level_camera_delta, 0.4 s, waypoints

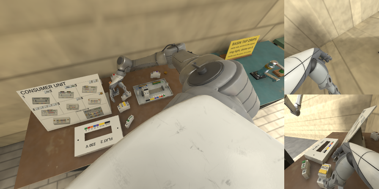R -146 652 377, 30 74 -59, -89 0 -46, 51, tips 11 4 134, 17 97 136, 7 47 80, -11 44 71. L -616 88 -200, -19 -7 98, 98 -7 19, 104, tips 9 10 133, 25 -112 135, 6 -113 135, -11 -113 131. Base. Head -43 58. Camera 758, 0 85 52, 100 0 0

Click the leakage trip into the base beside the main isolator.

R501503498500500500499t501502500i500499500m500500500r500500500 L501500500500500500500 B500500500
